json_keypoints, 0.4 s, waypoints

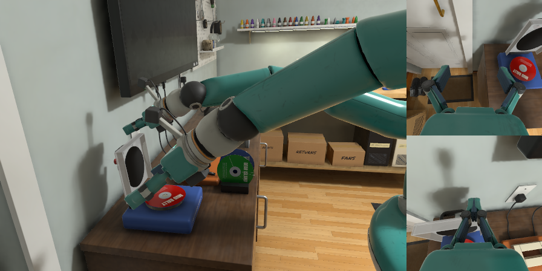R 860 -168 243, 89 -12 -45, -10 -99 6, 0. L 698 111 222, 79 -3 -61, -5 -100 -1, 96. Camera 479 544 490, 21 -92 -34, -98 -21 -4
{"right": {"points": [753.8, -154.3, 296.6, 861.1, -158.5, 242.0, 859.1, -178.3, 243.2]}, "left": {"points": [603.7, 114.6, 296.1, 695.5, 52.9, 222.0, 701.1, 168.3, 222.8]}}

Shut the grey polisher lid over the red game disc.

{"right": {"points": [758.1, -154.0, 289.9, 865.6, -158.4, 235.9, 863.6, -178.2, 237.3]}, "left": {"points": [603.2, 114.5, 296.5, 695.0, 52.7, 222.5, 700.6, 168.1, 223.3]}}
